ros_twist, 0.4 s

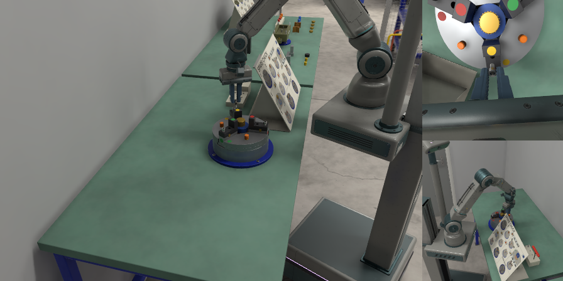R 421 344 1019, 0 0 -100, 60 80 0, 12. Base. Camera -357 1366 1679, 56 -62 -55, -76 -65 -4

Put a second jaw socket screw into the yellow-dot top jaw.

twist: {linear: {x: -0.008, y: 0.008, z: -0.029}, angular: {x: 0.01, y: 0.01, z: 0.02}}
gripper: {position: 0.000}
cmd_vel: {linear: {x: 0.000, y: 0.000}, angular: {z: 0.000}}
